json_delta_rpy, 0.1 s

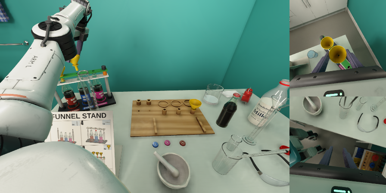R 377 -190 196, 12 17 -98, 81 -59 0, 42. L 338 807 331, -27 41 -87, 84 55 0, 69. Base. Head 44 35. Camera 134 61 533, 59 57 -57, 69 -72 0

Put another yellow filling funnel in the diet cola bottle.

{"left": {"grip": 0.52}}
